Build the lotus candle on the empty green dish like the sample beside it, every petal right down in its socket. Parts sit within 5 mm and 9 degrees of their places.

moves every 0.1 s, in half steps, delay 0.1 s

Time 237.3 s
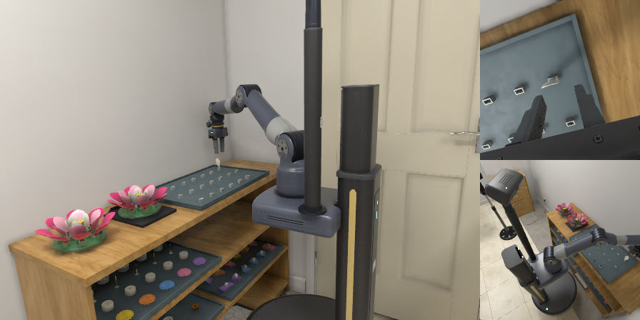C513 R468591690501600499556500583040e510515620

hold
hold
hold
R486504490500494500500
R473512482500490498500
R477528485
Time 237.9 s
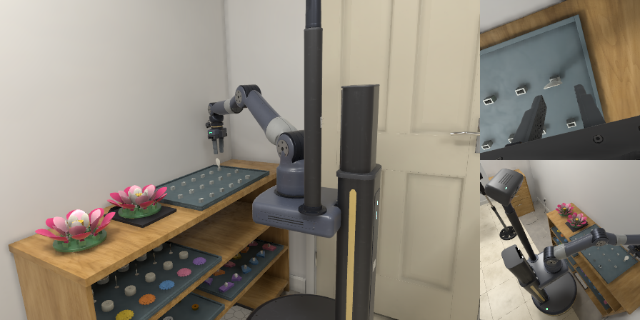C513 R466592689501600499553500585040e509515620

R495542495
R502546498
R502542500
R500528500
R502514498500500502497
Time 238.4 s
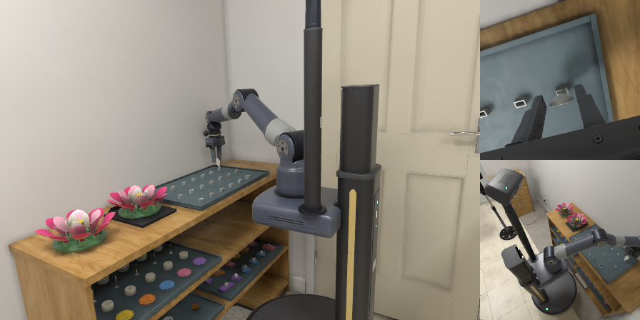C513 R464603689502600499552500585040e507519621

R502504498
R502498500500500500496
hold
R502498498500500500497
hold
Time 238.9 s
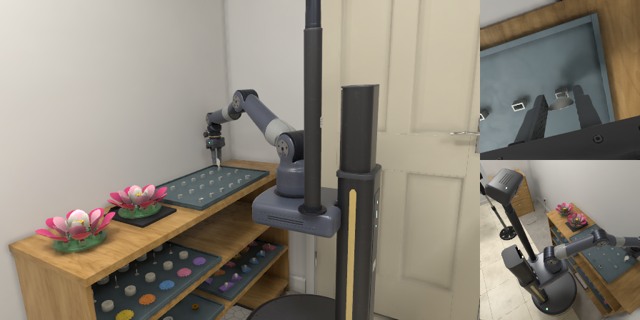C513 R464604689502600499552500585033e506520621

R502496498500500500497
R500486498
R500470498
R502446500
R502426498
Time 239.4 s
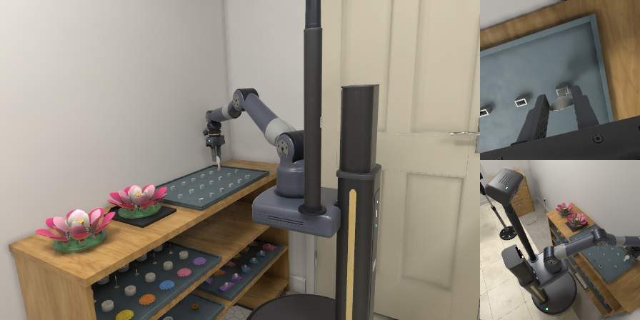C513 R464598688502600499552500585031e507517620

R496414488500496500500
R490408473500490500500
R482426450502476500500
R472454427502458502500
R460476403500442502500
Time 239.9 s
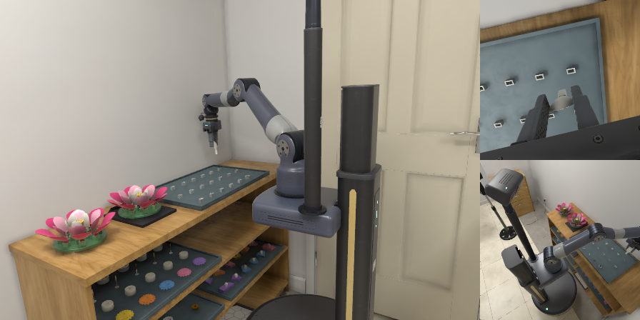C513 R461579681502600500540499592031e508508614

R456488387500432502500
R452494378500426502500
R452496378498424502500
R453498380498426500500
R452498378500426500500
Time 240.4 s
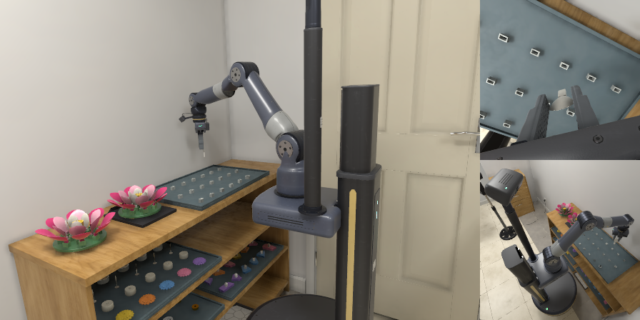C513 R448577650500600500474500597031e506493596

R453498380498426502500
R455498380498426502500
R453498382498428502500
R453498380498426500500
R453500382498426500500
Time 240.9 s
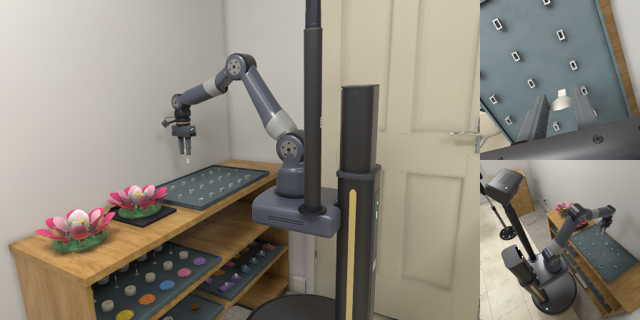C513 R434577617499600500418500557031e503486579

R453498382498426502500
R455498380496426503500
R455498380496426501500
R453498382498426500500
R453498382498426500500
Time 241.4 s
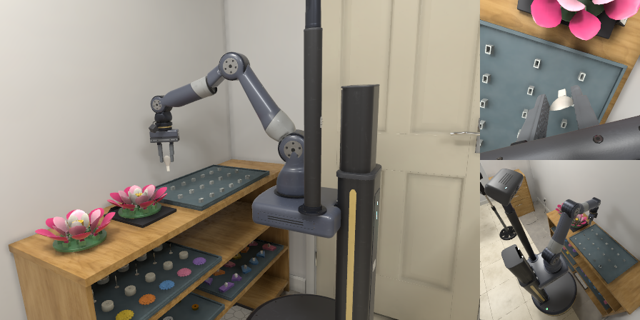C513 R419577581500600498402500482031e495487564

R455498382498426500500
R455498382498426500500
R455498382498428500500
R453500382498426498500
R453500382498426498500
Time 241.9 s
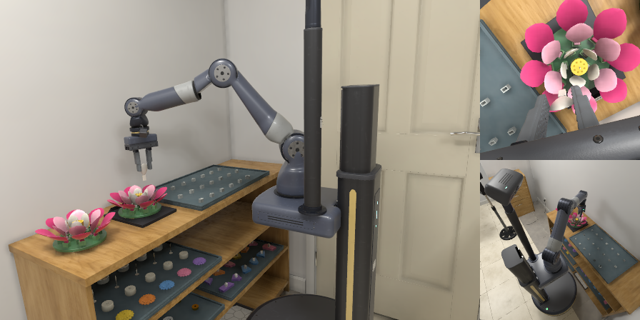C513 R407576551502600498431500427031e488492553

R455498384498426500500
R461498397498432500500
R466498412498438500500
R475498433498452500500
R485498458500468500500
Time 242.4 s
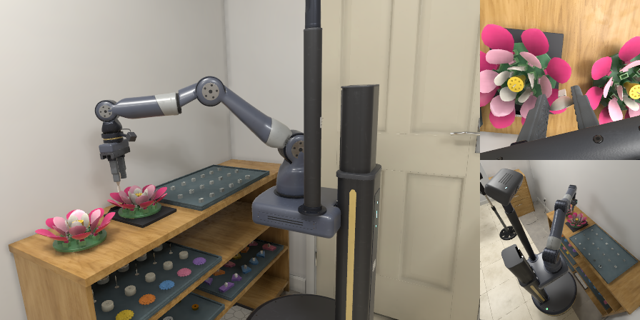C513 R395577523505600499489500401031e476506539

R495498481500484500500
R499498496
hold
R502498502
hold
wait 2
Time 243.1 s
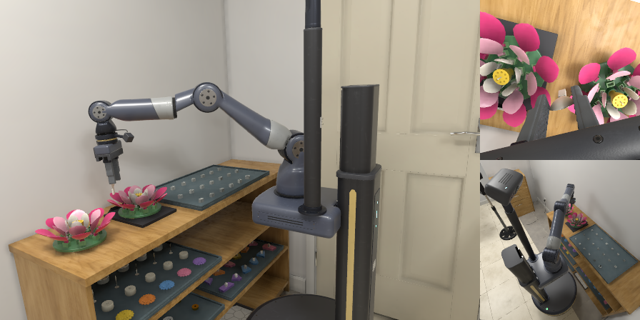C513 R393577519505600500499500400031e473511536

R503498504
hold
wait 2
B500504500
B500517500
B501532499
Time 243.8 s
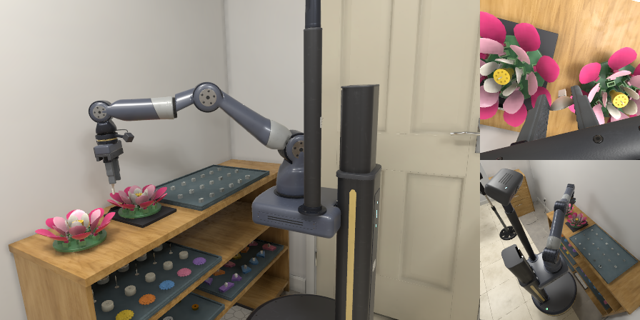C513 R393576519505600500499500400031e473511536

B502544499
B502548500
R502498500 B501544500
B501532499
B500515499
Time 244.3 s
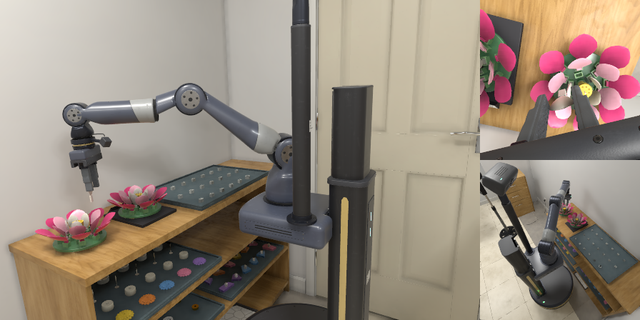C513 R381577500505600500499500400031e461511518

hold
hold
hold
hold
hold
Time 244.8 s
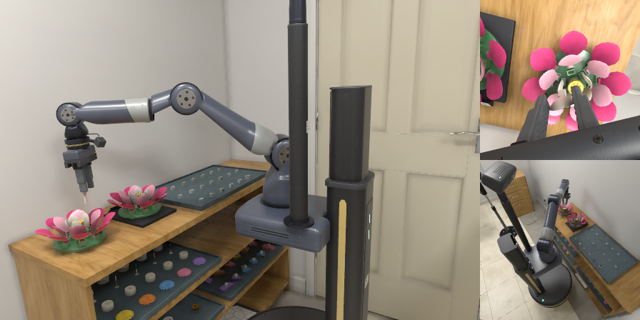C513 R379576498505600500499500400031e459510515

hold
R503506495
R504514489500500502500
R505522483499498504500
R505524481
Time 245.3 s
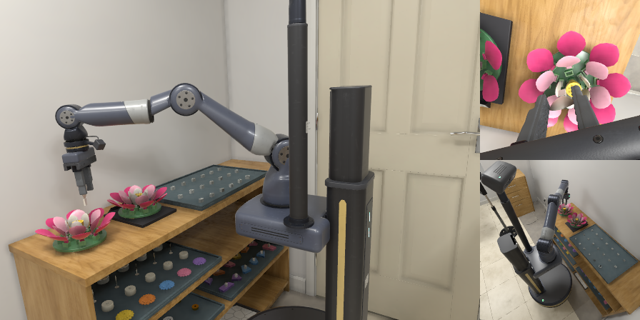C513 R379578497505600500499500400031e459511514

R505522483499498504500
R504516489
R503504495
hold
hold
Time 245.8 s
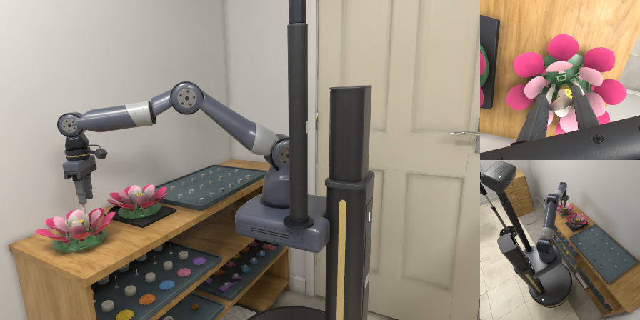C513 R380583493502600499500499400031e460510513

hold
R502526502
R500554500500498500500
R500566500
R502558502
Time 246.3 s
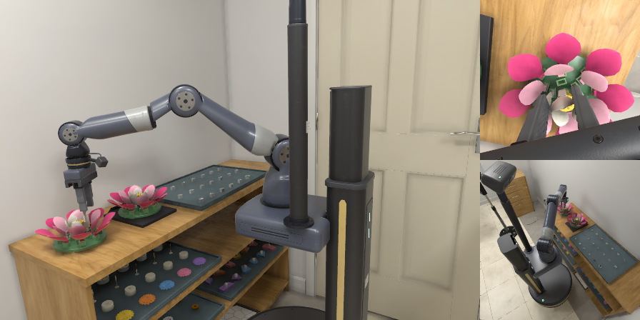C513 R379591493502600499501499400031e459512512

R504540501
R502520502
R502514500
R502512500
R502514500
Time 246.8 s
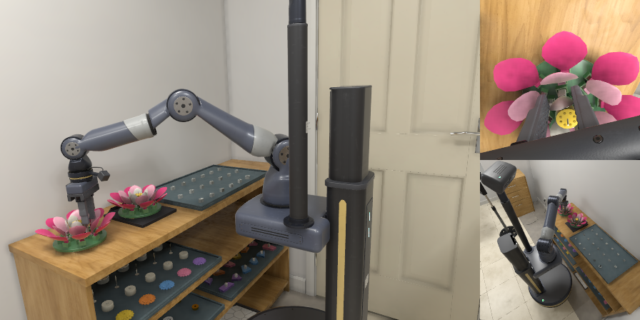C513 R380600493502600499501499400031e457515512

R502514502
R502514502
R502512500
hold
hold
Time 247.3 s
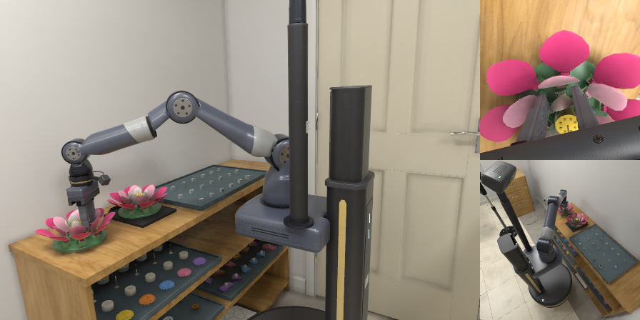C513 R379603493502600499501499400032e456516512

hold
R502502502
R502498502500500500504
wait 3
R502494502
R502480500
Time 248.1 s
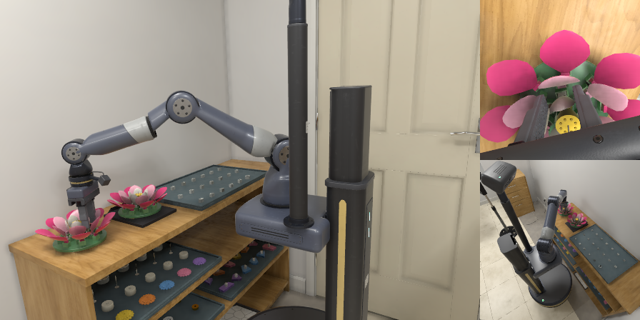C513 R379603493502600499501499400035e456516512

R502464500
R502452500
R502444502
R502428502
R502410502500500500535
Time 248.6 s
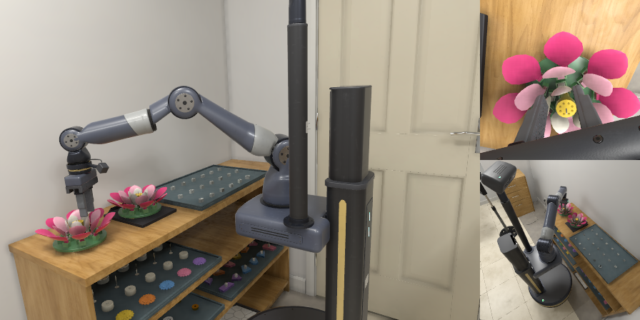C513 R379592493502600499501499400035e458513512

R504406499
R502408500500500500540
R502426502500500500540
R502446502500500500540
R504464501500500500535
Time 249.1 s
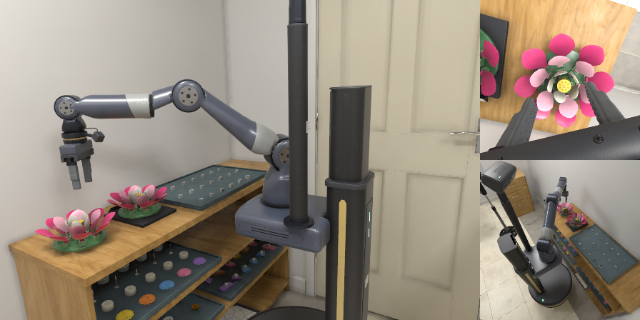C513 R379570493502600499501499400070e461508513

R502480500
R502490500
hold
hold
hold
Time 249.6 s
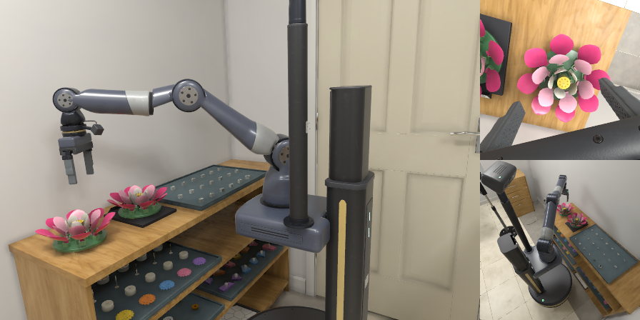C513 R379566493502600499501499400100e461508513

hold
hold
hold
hold
hold
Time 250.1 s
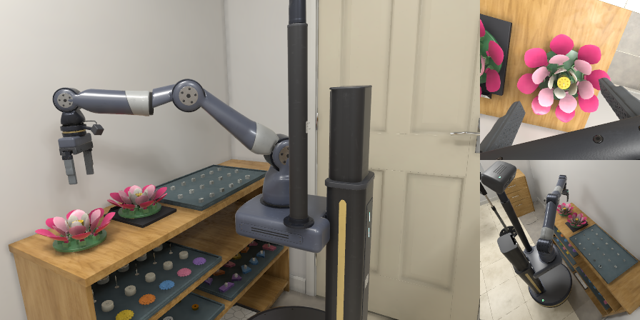C513 R379566493502600499501499400100e461508513

hold
hold
hold
hold
hold
